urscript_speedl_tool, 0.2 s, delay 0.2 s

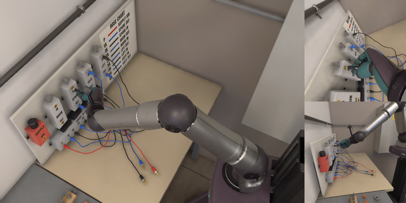R -289 976 768, -79 39 47, 57 20 80, 0, tips 14 37 124, 16 55 126, 6 44 68, -10 41 61, -21 40 55. Base. Camera 1280, 0 80 59, 100 0 0

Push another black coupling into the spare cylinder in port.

speedl(in_tool([0.007, -0.006, 0.018, 0.00, 0.00, 0.00]), a=5)
rq_move(254)
set_thumb([0.000, 0.000, 0.000])
set_index([0.000, 0.000, 0.000])
set_middle([0.000, 0.000, 0.000])
set_ring([0.000, 0.000, 0.000])
set_little([0.000, 0.000, 0.000])
set_base([0.000, 0.000, 0.00])
